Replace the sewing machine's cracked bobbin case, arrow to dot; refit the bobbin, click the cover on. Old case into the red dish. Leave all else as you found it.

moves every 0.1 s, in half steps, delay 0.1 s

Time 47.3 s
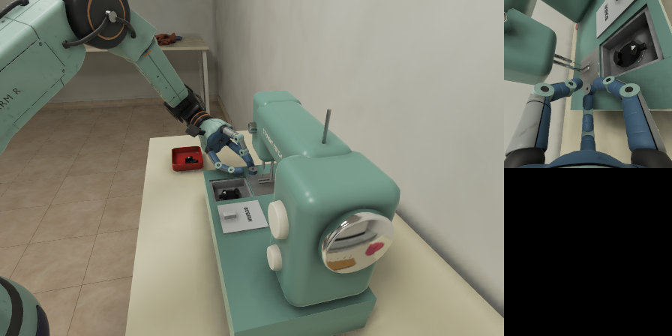C531 R497587397570535437474594523022t500482646i515509646m482510646e435506375

Rt500502499i496498498m506497498
Rt500502500i497498499m504498499
Rt500503500i496498499m503498499
Rt500504499i496497498m504498498
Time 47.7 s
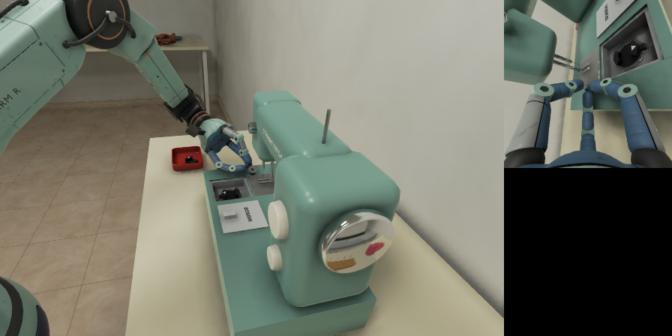C531 R497587397570535437474594523011t500484644i510506643m489506643e435506375

Rt500504498i495497498m505498498
Rt500504499m504498499
Rt500494503i508505504m492504504
Rt500494504i509505505m492505505
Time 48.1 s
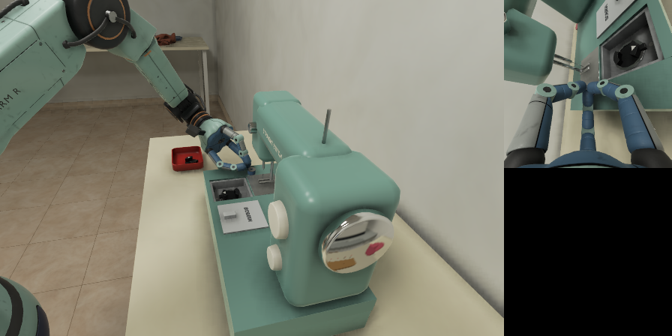C531 R497587397570535437474594523002t500489643i507503642m493504642e435506375

hold
Ri503502502
hold
hold
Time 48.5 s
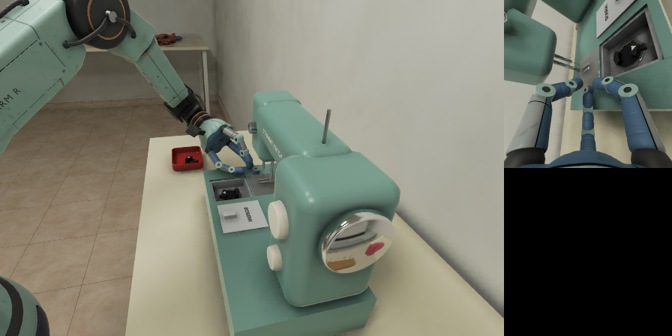C531 R497587397570535437474594523019t500482647i515508647m485509647e435506375

R499498507501502502500t500494500i506504500m494503500
R500496513502502504500
R507494517i505503500
R511496517
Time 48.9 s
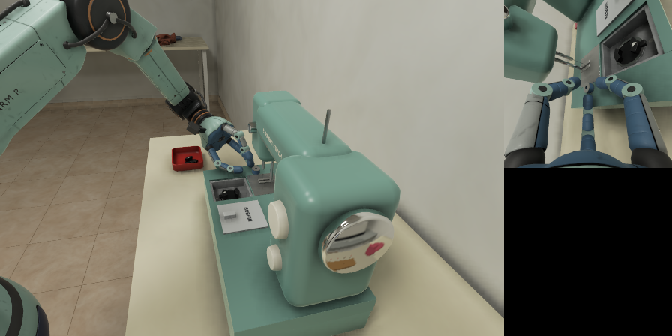C531 R497586399569536437473593524029t500477647i519511647m481511647e435506375

R508498511
hold
hold
hold
R510502493
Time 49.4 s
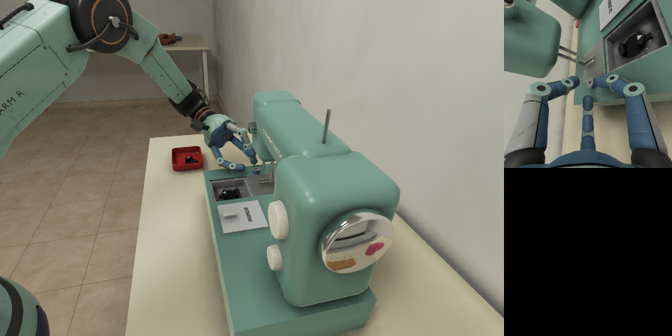C531 R499586401568536437473593524032t500477647i521512647m479512647e436508376

R518504483
R520504482
R517502484
R511502492
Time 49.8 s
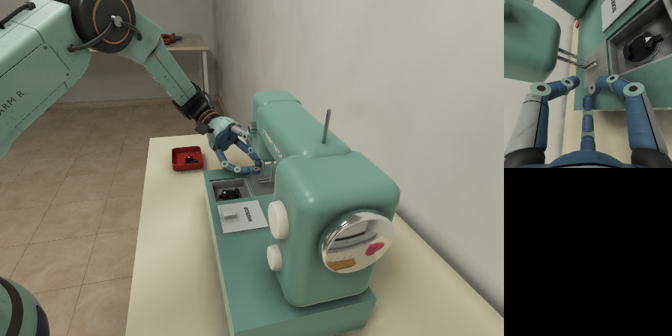C531 R502586398568536437473593524032t500477647i521512647m479512647e437507375

Rt500506500i495497500m505498500
R502502499
R501502497m505498500
Rt500503499i497498499m503498499
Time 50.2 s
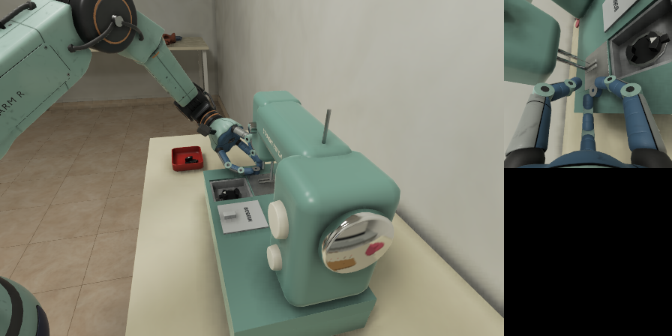C531 R503587397569536437473593524023t500482647i517510647m483510647e438507374

Rt500505498i494497497m506496497
R500502500t500506497i492496496m508496496
Rt500506498i491496496m509496496
Rt500503499
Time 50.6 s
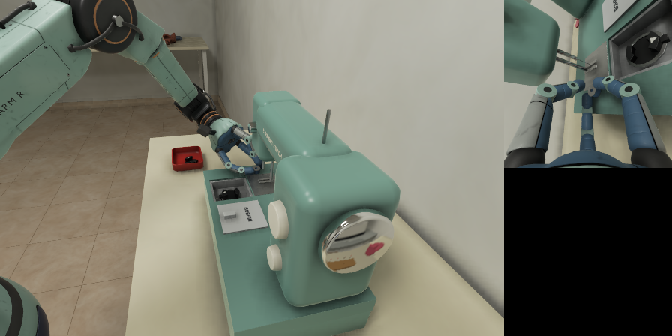C531 R503587397569536437473593524016t500487645i516507646m484507646e438507374

hold
Rt500494503i499502501m501502501
R496498500i499503501m502503501
R486496499t500495502i498503501
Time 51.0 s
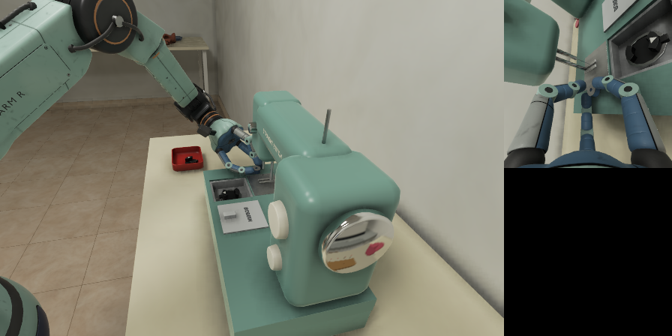C531 R503587397569536437473593524018t500486646i516507647m483507647e438507374

R470496500m503502500
R454498499i497501500m504501500
R448500501i496500499m504500499
R449502498
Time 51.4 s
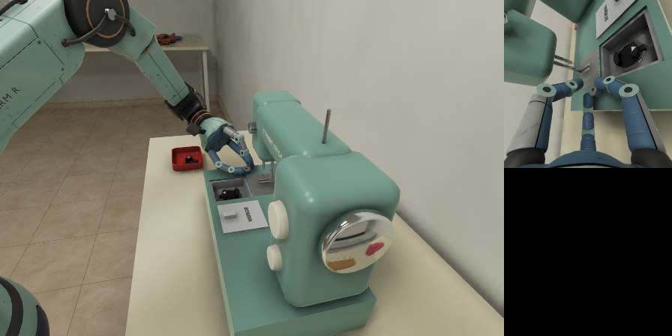C531 R496586396569536437473593524022t500483647i517510648m484510648e435505374

R456502499i496499498m504499498
R472504499i495498498
R487504500t500494500i501502498m499502498
Ri502503498m498503498
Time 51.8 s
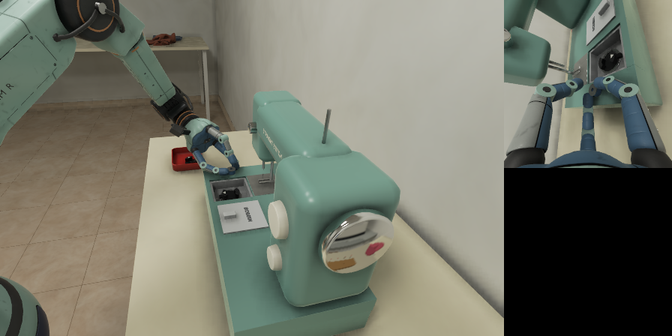C531 R488587396569536437473593524021t500483647i516509647m484510647e432503375

Ri503504498m498503498
Rm498502499
Ri503504500m498501501
Ri503504501m498500501
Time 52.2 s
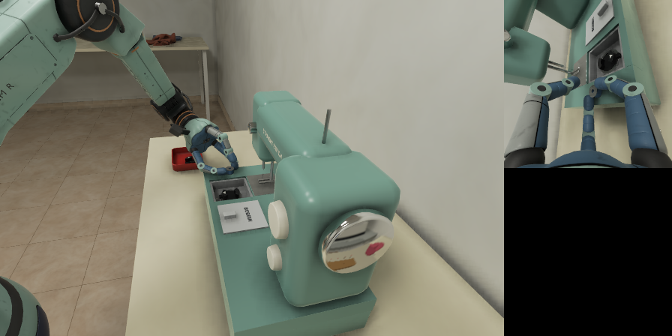C531 R488587396569536437473593524028t500477647i518510644m481512645e431503375

Ri503504502m499499501
Ri503504502
Ri503505502
R500494500i503505502
R500478500502500499500i503505502
R502470499513504502500
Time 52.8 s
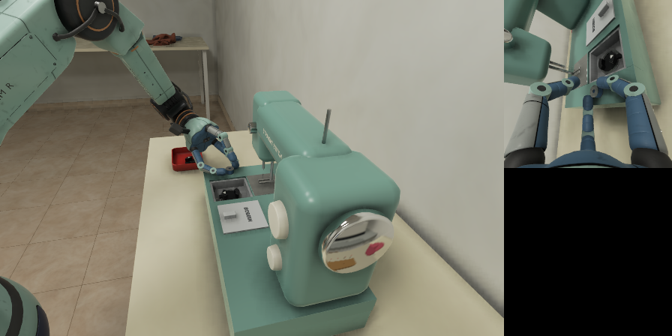C531 R488586396568536437473593524031t500477647i521514647m480511646e431503375

R503472496529508507500i500498500
R504478495542512511500i499497500
R505482497550514514500
R504486500556516515500
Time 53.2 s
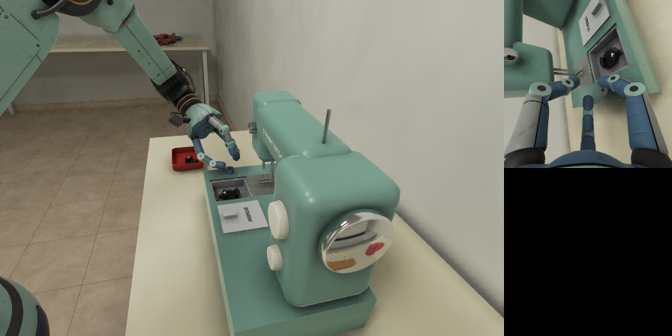C531 R488581396561555443470583548031t500477647i521513647m480511646e431494367

R504490498559518516500
R505494497560518518500
R505498497557518517500
R505502497559518516500
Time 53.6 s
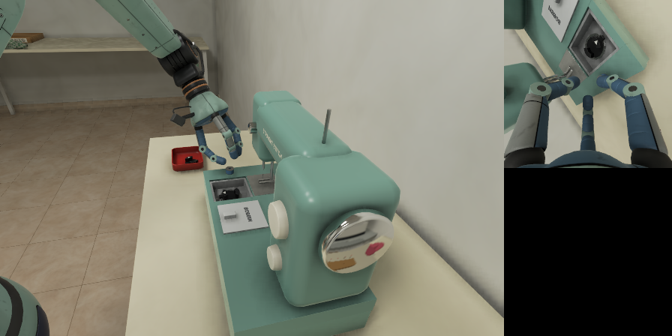C531 R489580396547582466470550581031t500477647i521512647m480511646e431482352

R504504495559518516500
R504502495558520515500
R504504498556520511500
R502506499550518509500
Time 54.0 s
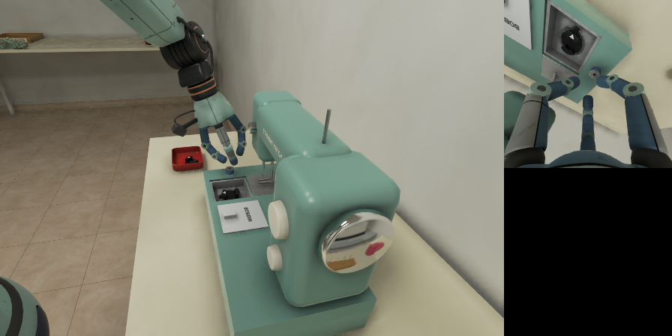C531 R489581397534594499481508598031t500477647i521512647m480511646e430474337

R499506498542516507500
R500504500527512504500
R500502500512504501500
R500500500503500501500
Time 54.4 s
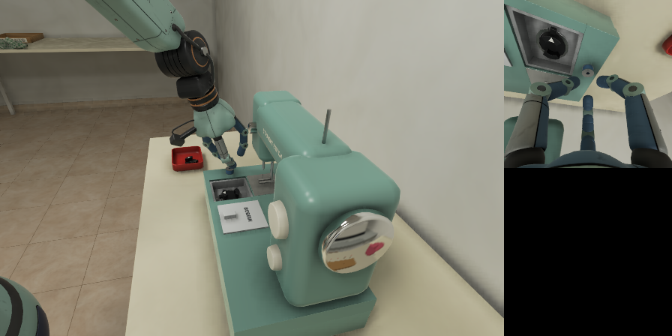C531 R489582397532593520491482598031t500477647i521512647m480511646e428470330

R500500500
hold
R500506500
R500512500
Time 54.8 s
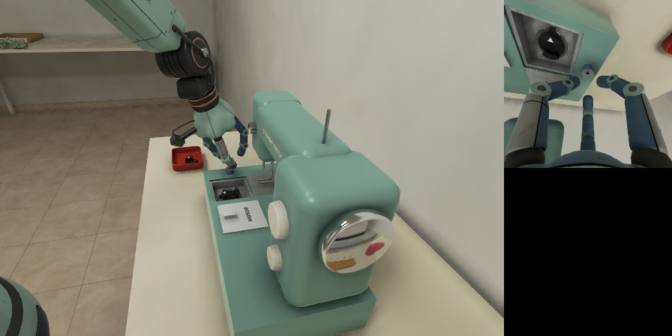C531 R490582397531593521491481598031t500477647i521512647m480511646e428470329

R499518498
R499520498
R500516500
R501512502
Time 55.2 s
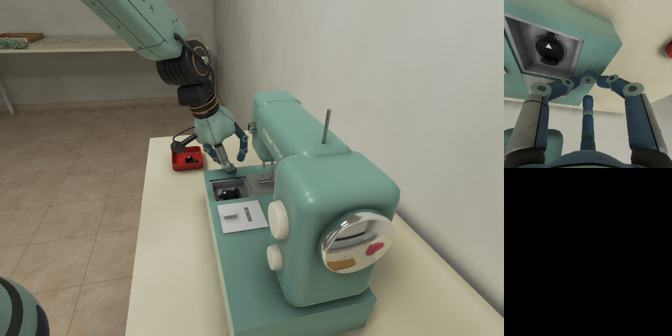C531 R489586397531593521491481598031t500477647i521512647m480511646e429471331

R500508500t500505500i495497499m504498500
hold
R500502500t500505500i495497500m504498500
Rt500501500i499500500m502499500
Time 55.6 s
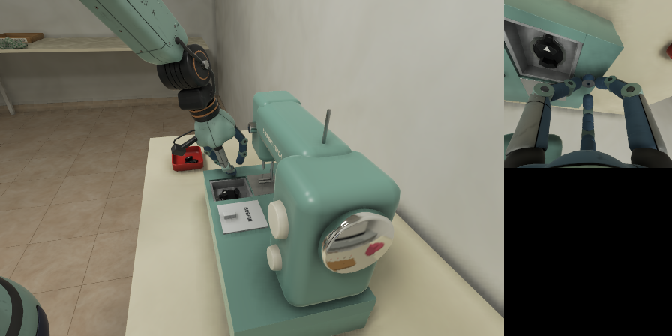C531 R489587397531593521491481598024t500481647i517510647m483510646e430472331

Rt500504498i496497498m503498498
Rt500505497i494495496m505497497
hold
R501494497t500505498i494494497m504498499
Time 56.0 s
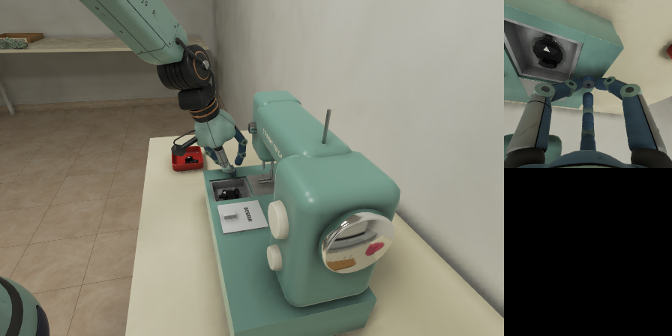C531 R489588397531593521491481598019t500482646i515511646m487508644e430472332

R500480496
R499480480
R496494459t500506498
R498506445
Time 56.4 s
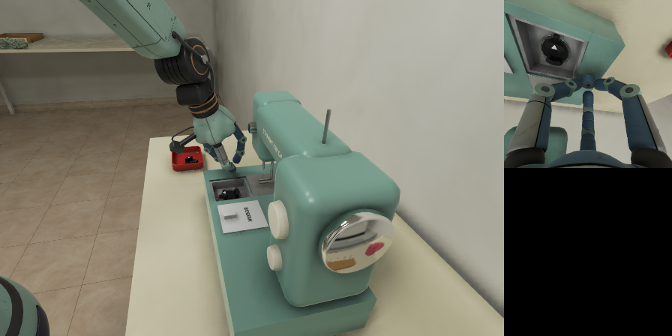C531 R489585394531593521491481598016t500482646i515511646m490506644e429470329

R501506443
R503506451t500505498i496493497
R503506462
R500506475
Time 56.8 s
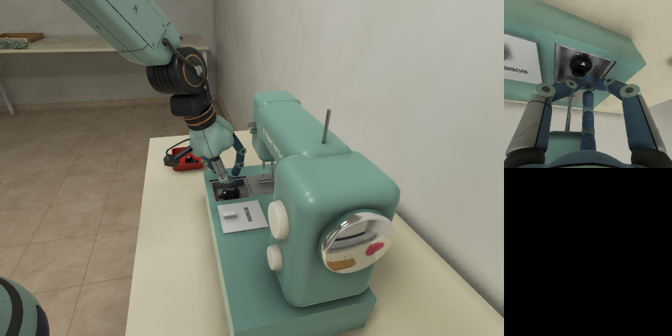C531 R489586382531593521491481598016t500483646i515511646m490506644e426468324

R501502488
hold
hold
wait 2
R505508502i496492497
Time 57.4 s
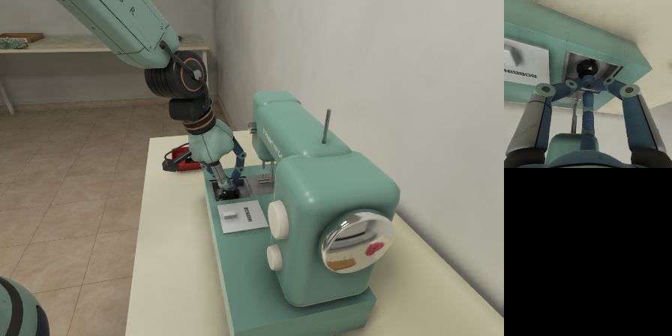C531 R490587380531593521491481598016t500483646i515511646m490506644e426468323

R510516502
R508520502
R503520501
R500518500
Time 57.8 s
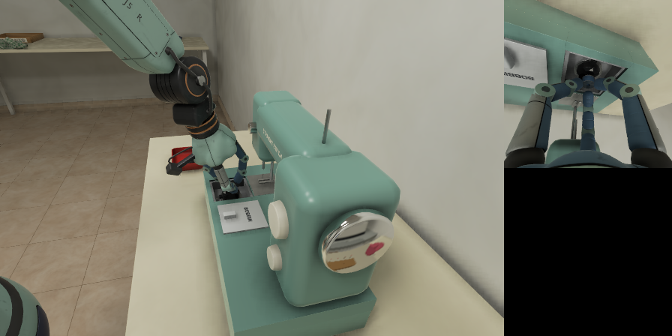C531 R491589381531593521491481598016t500482646i515510646m490506644e428469324

R499518498
R499514498
R500508500t500504498i497495498
Rt500501500i499498500
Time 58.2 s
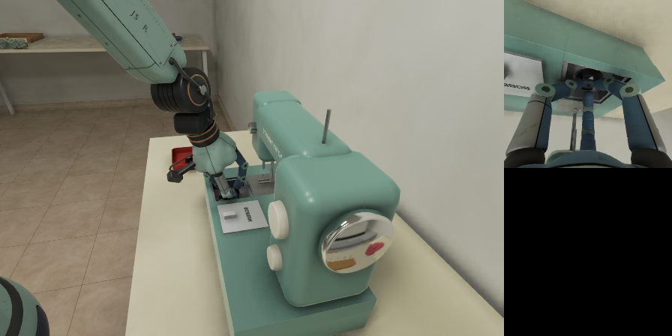C531 R491593380531593521491481598016t500482646i515510646m490506644e430470326

Rt500499500i501500500m499501500
Rt500496500i503501500m497502500
Rt500495500i504502500m496503501
Rm496502500
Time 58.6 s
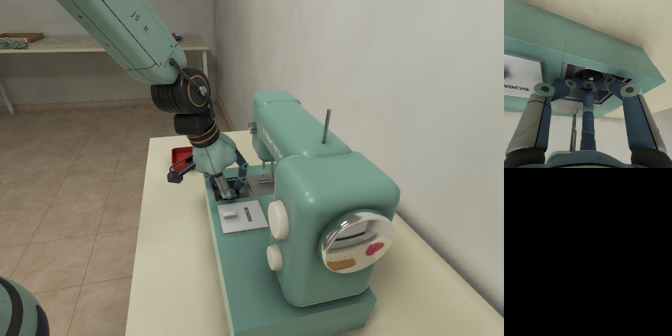C531 R491593380531593521491481598019t500481647i516511646m489507644e430470326

hold
hold
Rt500497500i500499499
hold
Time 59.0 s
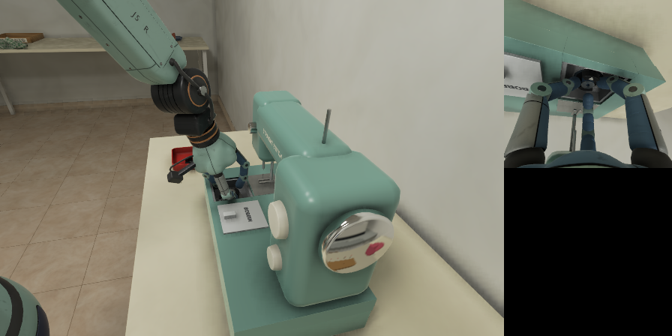C531 R491593380531593521491481598025t500478646i519513647m486509644e430470326

Rt500497501i500499500
hold
hold
R500484500
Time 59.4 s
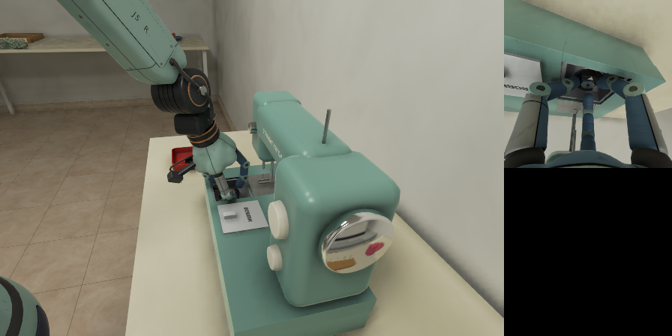C531 R491593381531593521491481598026t500477646i519512646m485509644e430470326

R501466497500502500500t500502501i497498501m498501503
R497458490502512504500t500506498i493495497m502498500
R492458481503524510500t500513495i485491493m511494495
R489474472504540516500t500504499i497498499m502499500
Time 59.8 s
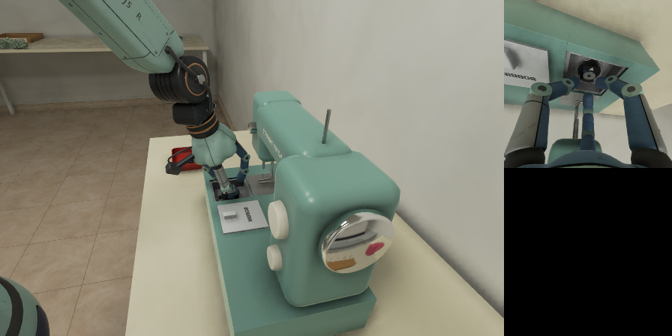C531 R491587379531593520495481598024t500479647i517510646m484509646e426468323

R487492464505552518500t500506498i494496497m506497497
R493500461504558520500t500495503i507504504m493504504
R497502461502560521500
R504500461501560520500
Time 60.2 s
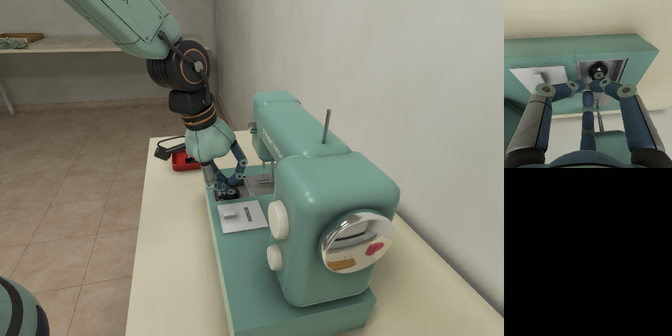C531 R488584372525596513533479592009t500486644i510506643m490506643e424467320

R509498461500558518500
R509498461499558519500
R508498464499558519500
R505498463500560516500
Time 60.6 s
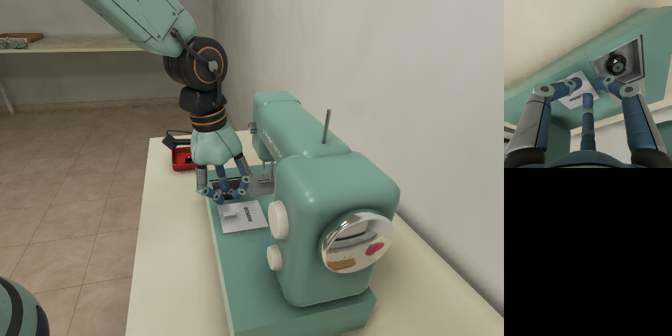C531 R489584363514599505572487568022t500481647i516509646m484509646e426467320

R504500464500556516500
R502500470499546514500
R502500478499536512500
R501500488498520505500
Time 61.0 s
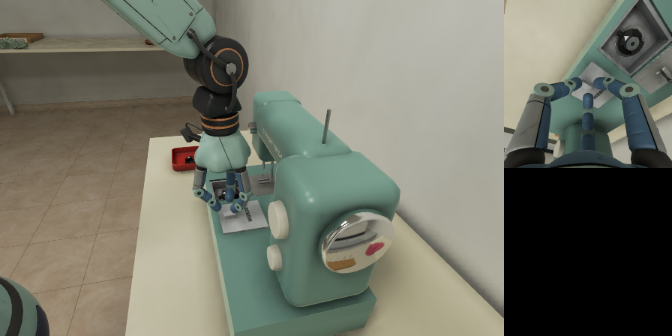C531 R490584356503600501594497533022t500481647i516509646m484509646e428468320

hold
hold
hold
R500504500500500500500
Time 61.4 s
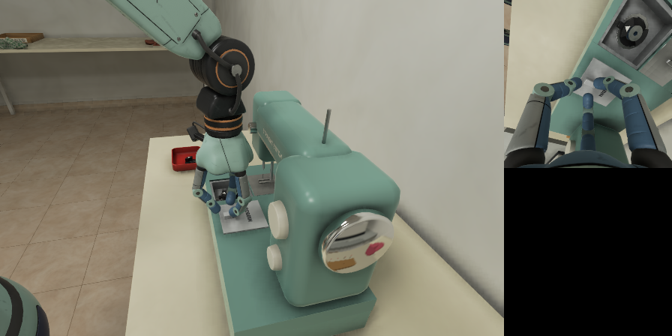C531 R490584354501600500597499525022t500481647i516509646m484509646e429469320

R500510500
R500516500
R500518500
R500514500
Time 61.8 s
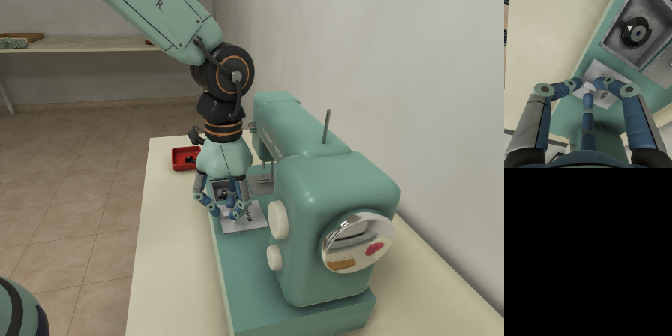C531 R490586354501600500597500525022t500481647i516509646m484509646e430469320

R500508500t500505500i496498500m504498500
R500504500
R500504500t500506500i496498500m504498500
Rt500505500i496497500m504497500
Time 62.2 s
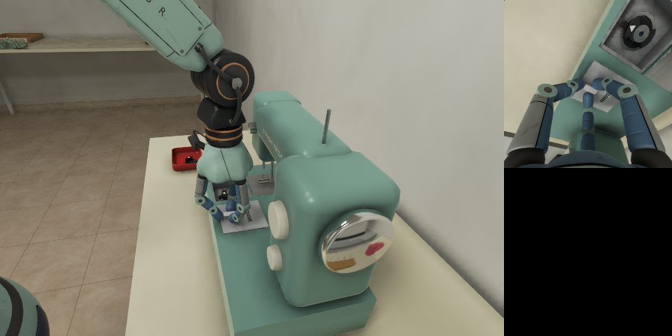C531 R490588354501600500597499525015t500485647i513508647m487508647e431470321

Rt500501500i499500500m500499500
Rt500506497i492495496m508495496
Rt500512493i485491490m515491490
R500500500t500516490i480488486m520489486
R498488505t500515491i481490487m519490487
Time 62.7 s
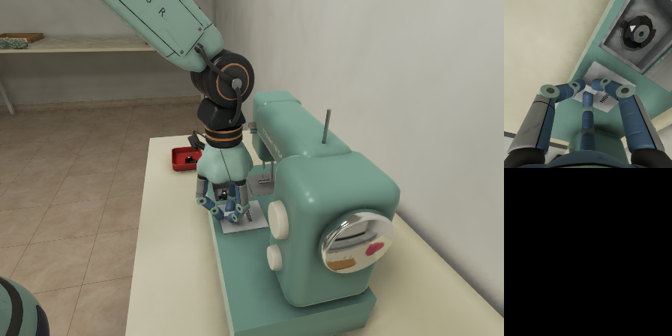C531 R490588354501600500597499525011t500487646i512507646m488506646e431470321

R497476511i481490488m518490488
R491484530
R486498550m518491489
R484504559
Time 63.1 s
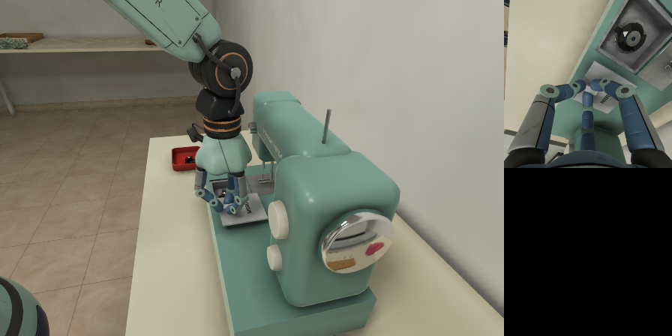C531 R489585357501600500597499525009t500488646i511506645m489506645e430469321

R484502554
R487502543
R490502532
R494502519
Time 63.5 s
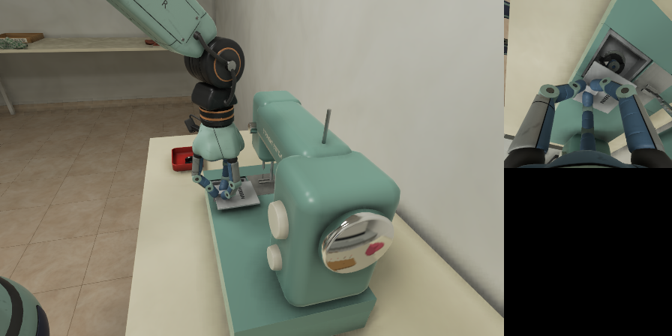C531 R486586369501600499597499525009t500488646i511506645m489506645e431470325

hold
hold
hold
R496502514
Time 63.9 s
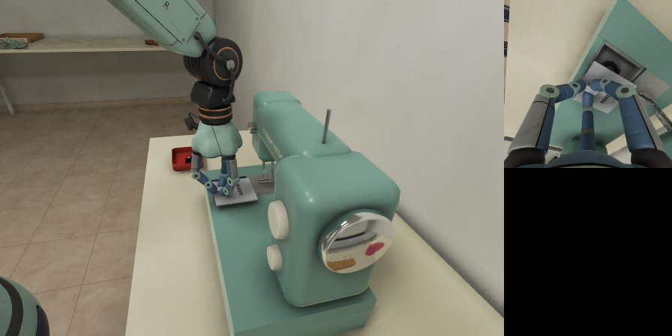C531 R485586371501600500597499525009t500488646i511506645m489506645e431471326

R490502528
R490504532
R492506527
R494508514
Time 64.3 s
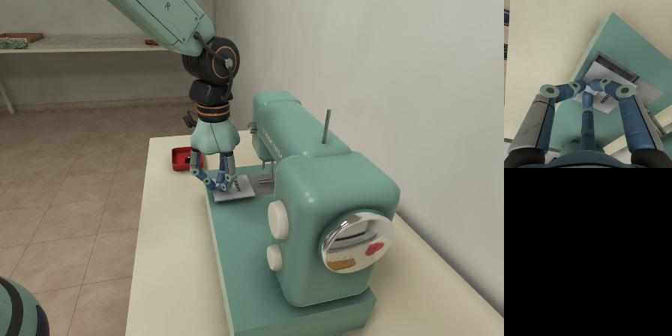C531 R483586376501600500597499525009t500488646i511506645m489506645e432472328

R497510506
R499510503
R500510500t500511494i486493492m514494492
Rt500504499i495498498m505498498
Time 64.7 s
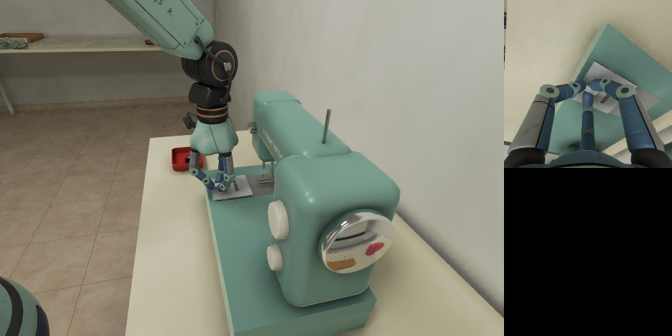C531 R482588378501600500597499525009t500488646i511506645m489506645e433472330

Rt500499500i501500500m499500500
Rt500496500i503501500m497501500
Rt500496500i503502500m497502500
R500502500t500497500
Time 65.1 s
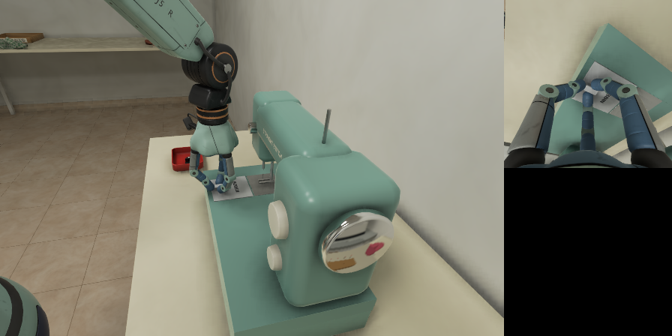C531 R483589378501600500597499525013t500486646i513507646m487507646e433473330

Ri502501500m498501500
Ri502501500m498501500
Ri502501501
R500496500i502501501m498501501
R498488501i502501501
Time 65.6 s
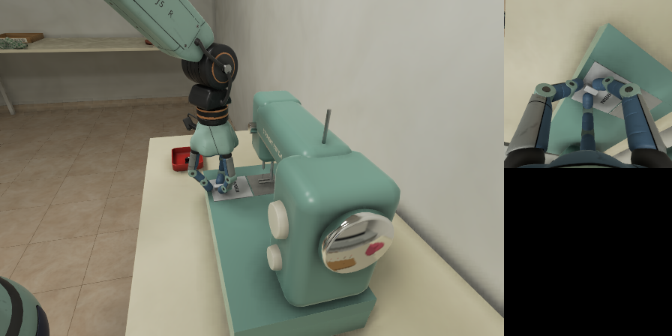C531 R482589378501600500597499525018t500484646i515508645m485508645e433473330

R498480501t500498500m500500501
R499476498m500500501
Rt500498500m499501500
R500494500m499501500
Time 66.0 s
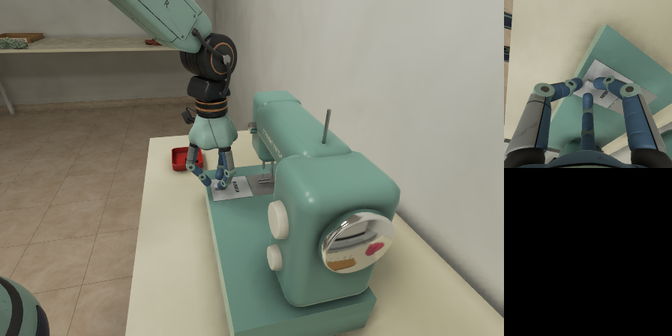C531 R482585378501600500597499525021t500482646i516509646m484509646e431471328

Ri501501501
hold
R503500501502500499500t500504500i497498500m504498500
R510496502504500486500i496498500
R517494502506500474500i495498500
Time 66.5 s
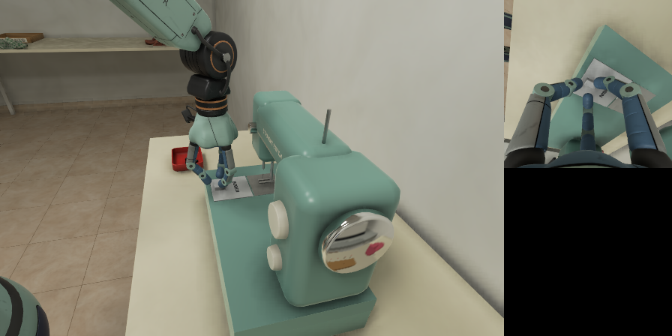C531 R483585378502600501597498525019t500483646i516509647m485509646e431471328

R522496504507500467500t500504500i496498500m504498500
R529502507508500464500i496497500m504498500
R529508507508500464500t500504500i496497500m504498500
R523512506508500468500t500504501i496497500m504497500
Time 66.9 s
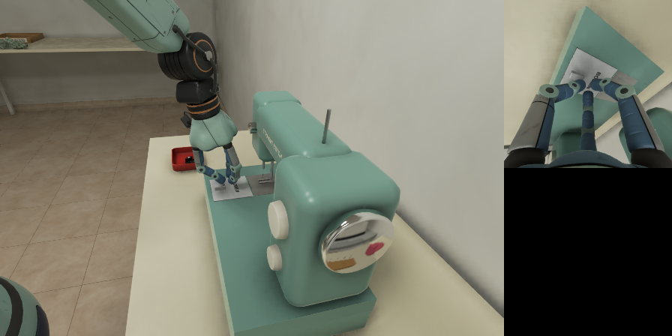C531 R489584379527596506593473524009t500488646i511506647m489506647e427469325

R514516504507500478500t500504501i495498500m504497500
R504520503503500489500t500504500i495498500m504497500
R501522502502500495500t500505500i496498500m505498500
R500522500t500505498i494497497m506497497
